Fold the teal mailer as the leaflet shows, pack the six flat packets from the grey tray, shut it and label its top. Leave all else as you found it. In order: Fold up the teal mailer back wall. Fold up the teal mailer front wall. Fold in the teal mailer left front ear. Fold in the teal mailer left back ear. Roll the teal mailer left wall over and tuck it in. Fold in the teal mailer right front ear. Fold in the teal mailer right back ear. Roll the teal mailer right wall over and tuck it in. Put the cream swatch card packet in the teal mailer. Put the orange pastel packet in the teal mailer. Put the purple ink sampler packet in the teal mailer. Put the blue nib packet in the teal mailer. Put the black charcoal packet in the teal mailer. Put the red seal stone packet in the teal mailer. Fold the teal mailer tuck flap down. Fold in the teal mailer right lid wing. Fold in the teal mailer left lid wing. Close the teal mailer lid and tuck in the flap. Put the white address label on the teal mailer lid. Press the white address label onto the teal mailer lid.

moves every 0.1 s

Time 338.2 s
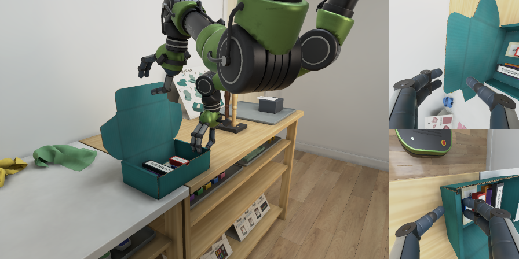C519 R505593467470588462446452431034t500474645i512525647m488525646e581508432 L466531452438562548549578461044t500531646i512470646m488470647e525508356

hold
hold
R500501498t500504500i500494499m500496500 L490503511499500498500
R500503498i500494499 L479507523497500496500
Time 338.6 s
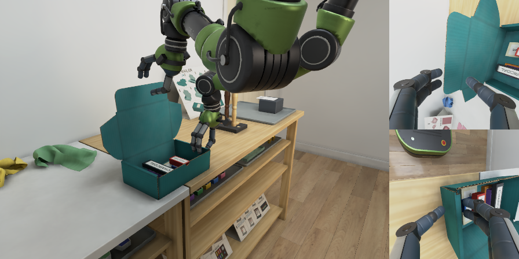C519 R505593466470588462446452431030t500476645i512523646m488523646e582508432 L465532453439563548550577461044t500531646i512470646m488470647e525508357

Rt500504500i500495500m500496500 L472513530
R500502500t500504500i500496500m500496500 L474519528499500499500
Rt500504500i500496500m500496500 L484527518504500505500
Rt500504500i500495500m500496500 L495532506509500511500
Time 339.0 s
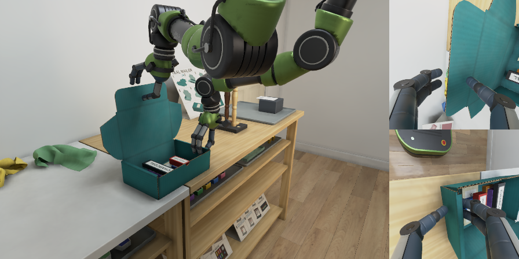C519 R505594467471588462446452431020t500481645i512517646m488518646e581508432 L456539462438563547549578461044t500531646i512470646m488470647e519504366

Rt500504500i500496500m500496500 L504528496512500515500
Rt500504500i500496500m500496500 L509521491514500517500
Rt500504500i500496500m500496500 L511513491515500518500
Rt500504500i500496500m500496500 L510510491515500519500
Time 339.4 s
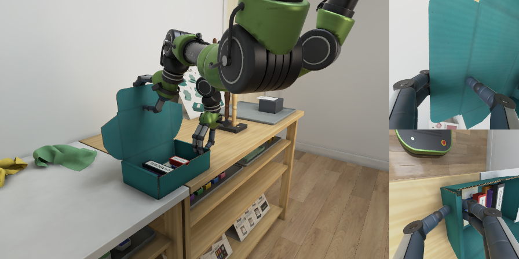C519 R505594466470588462446452431012t500485645i512513646m488514646e581508432 L458545460428541555533591475045t500531646i512469646m488468647e526508356

Rt500499500i500496500m500496500 L510510492515501519500
Ri500501500m500495500 L510511492514501519500i500502500m500503500
Rt500501500i500499500m500499500 L510512491514500519500t500499500i500502500m500502499
Rt500510496i500493497m500494497 L510514491514500519500t500496499i500505499m500506499
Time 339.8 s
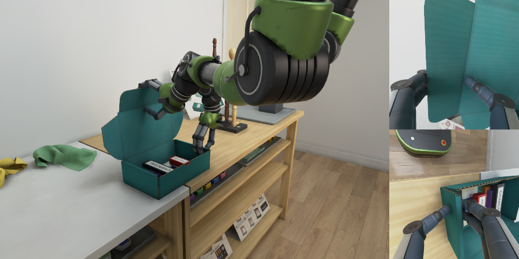C519 R505594466470588462446452431011t500485645i512513647m488512647e581508432 L461547458421515560512599491049t500529645i512464647m488464647e531510347

Rt500519492i500486494m500488494 L511518490514500519500t500492498i500510498m500510498
Rt500523489i500482492m500483492 L512522490513501517500t500488497i500515498m500515498
Rt500521490 L515528488t500488496i500517497m500518497
Rm500483492 L515530488503501503500t500493498i500514498m500514498
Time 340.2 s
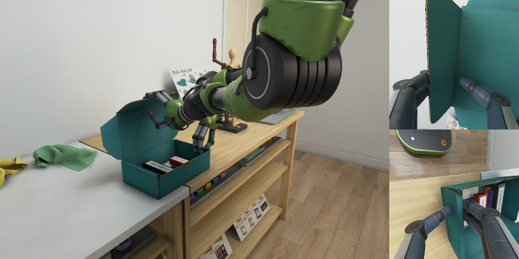C519 R505594466471588462446452431006t500488644i512511646m488511646e581508432 L465553456421494561495600504028t500517642i512472645m488472645e533511343

Rt500519490 L513530489496500495500t500513503i500500501m500500501
L509529491491500489500t500515504i500497502m500497502
L505530494488500485500i500500501m500500501
L502528496487500483500i500507500m500508499
